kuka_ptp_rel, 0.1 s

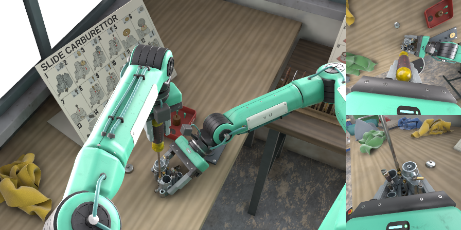R joints 65 52 -83 114 -90 24 -22, 560 -60 20, 28 84 -47, 95 -32 0, 75. L joints 118 9 -100 81 121 -93 44, 558 -44 249, -7 3 -100, -43 -90 0, 31. Torso joints 505. Base. Camera 139 433 1053, 40 -51 -76, -79 -61 -1

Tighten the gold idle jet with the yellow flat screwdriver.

R: PTP_REL {A1 -0.04, A2 0.01, A3 -0.01, A4 -0.01, A5 0.02, A6 -0.03, A7 -0.06}
R: GRIP(65.2)
L: PTP_REL {A1 -0.93, A2 -0.11, A3 1.36, A4 0.06, A5 -1.64, A6 -1.12, A7 -10.48}
L: GRIP(0.0)
